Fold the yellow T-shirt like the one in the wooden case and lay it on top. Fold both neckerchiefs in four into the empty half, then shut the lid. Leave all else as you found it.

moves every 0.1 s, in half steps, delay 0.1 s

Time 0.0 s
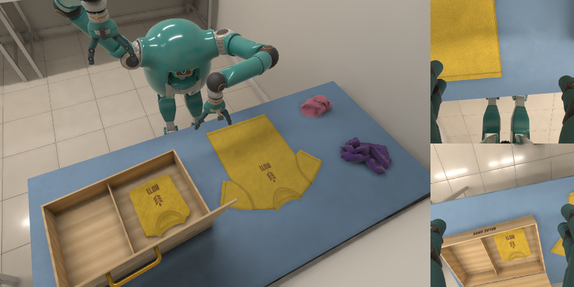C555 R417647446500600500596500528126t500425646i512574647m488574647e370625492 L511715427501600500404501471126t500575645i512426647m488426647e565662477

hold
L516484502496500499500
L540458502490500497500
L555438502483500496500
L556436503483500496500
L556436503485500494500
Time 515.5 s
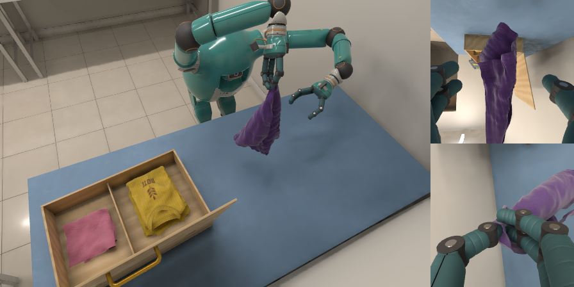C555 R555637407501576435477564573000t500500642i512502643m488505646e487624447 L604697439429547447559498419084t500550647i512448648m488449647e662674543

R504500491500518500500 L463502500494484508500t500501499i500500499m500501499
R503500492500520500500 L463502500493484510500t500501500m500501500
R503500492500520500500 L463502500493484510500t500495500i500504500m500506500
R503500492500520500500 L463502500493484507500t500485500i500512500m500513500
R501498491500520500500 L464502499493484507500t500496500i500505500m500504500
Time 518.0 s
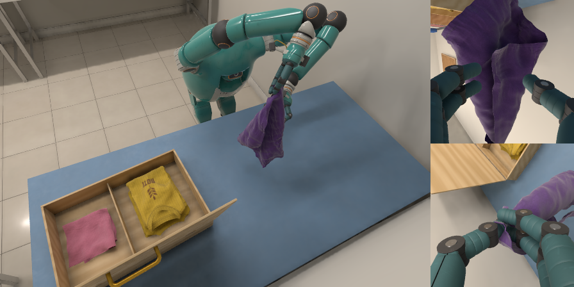C555 R556637399463576446522564574000t500500641i512503643m488505646e518628459 L573700423459517410591500458047t500533645i512469646m488468646e639642514

L498500499500500500500
hold
hold
hold
hold
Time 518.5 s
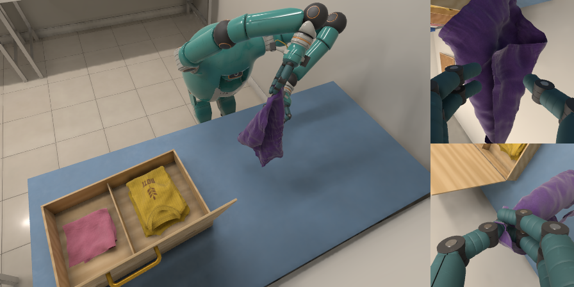C555 R557637399463576446522564574000t500500641i512503643m488505646e518628459 L573700423460517410591500459047t500533645i512469646m488469646e639642514

hold
hold
hold
hold
hold
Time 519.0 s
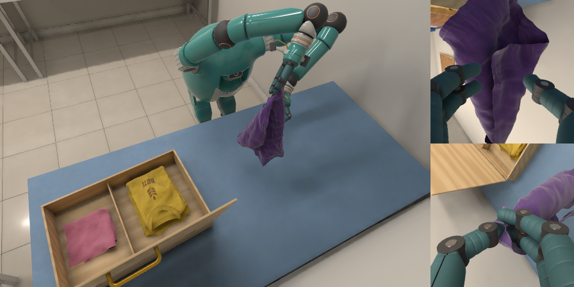C555 R557637399463576446522564574000t500500641i512503643m488505646e518628459 L573700423459517410591500459047t500533645i512469646m488469646e639642514

hold
hold
hold
hold
hold
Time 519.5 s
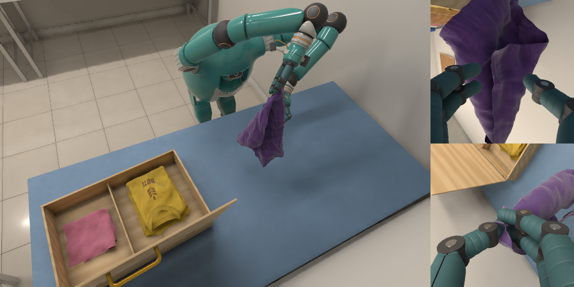C555 R557637399463576446522564574000t500500641i512503643m488505646e518628459 L573700423459517410591500459047t500533645i512469646m488469646e639642514

hold
hold
hold
hold
hold
L498500496t500499500
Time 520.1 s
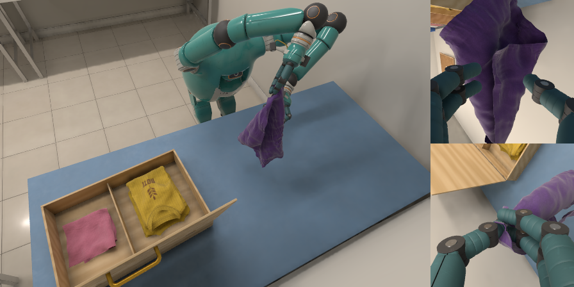C555 R557637399463576446522564574000t500500641i512503643m488505646e518628459 L573700423459517410591500459047t500533645i512469646m488469646e639642514

L496500492e502508494
L494502488t500496500i500503500m500503500e504514491
L493504485t500498500i500502500m500502500e504516488
L490502483t500494499i500504500m500504500e499512484
L490502480t500498500i500502500m500502500e496510482
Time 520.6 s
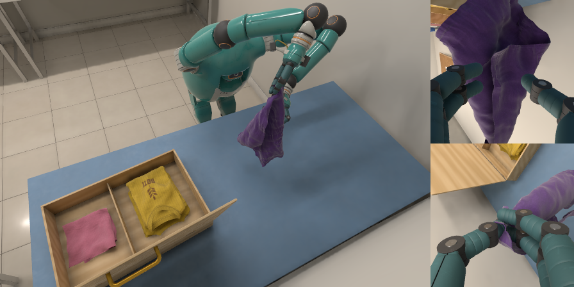C555 R557637399463576446522564574000t500500641i512503643m488505646e518628459 L571701420459517410591500459042t500530645i512471646m488471646e640645511

L489502477t500496499i500503499m500503499
L489504477t500500501i500502500m500502500
L487502476t500497500i500503500m500503500
L487502476t500499501
L489502477t500495499i500503500m500503500
